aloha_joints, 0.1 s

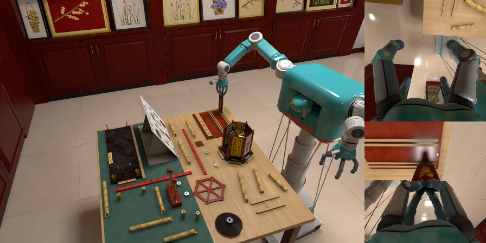R joints 73 111 -101 109 -80 59 -31, 296 -574 180, 0 0 -100, -78 -62 0, 5, tips 0 -9 122, 9 0 123, 0 10 122, -9 0 123. L joints 97 106 -85 128 -69 88 -7, 315 403 343, -1 -1 -100, 67 -74 0, 106, tips 0 60 123, 59 0 123, 0 -60 124, -60 0 123. Torso joints 526. Base. Camera 1228 865 1178, -31 -74 -59, -92 40 -2
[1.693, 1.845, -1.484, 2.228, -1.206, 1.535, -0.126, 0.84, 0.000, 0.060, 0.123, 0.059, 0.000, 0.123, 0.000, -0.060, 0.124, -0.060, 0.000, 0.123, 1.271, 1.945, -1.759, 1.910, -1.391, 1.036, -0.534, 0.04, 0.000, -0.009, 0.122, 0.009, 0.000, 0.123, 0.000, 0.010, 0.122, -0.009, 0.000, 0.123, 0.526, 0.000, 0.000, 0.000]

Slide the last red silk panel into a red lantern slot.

[1.693, 1.845, -1.485, 2.228, -1.206, 1.534, -0.126, 0.84, 0.000, 0.060, 0.124, 0.060, 0.000, 0.123, 0.000, -0.060, 0.123, -0.060, 0.000, 0.124, 1.305, 1.978, -1.706, 1.927, -1.368, 1.124, -0.533, 0.00, 0.000, 0.003, 0.115, -0.011, 0.000, 0.110, 0.000, -0.008, 0.111, 0.010, 0.000, 0.110, 0.526, 0.000, 0.000, 0.000]
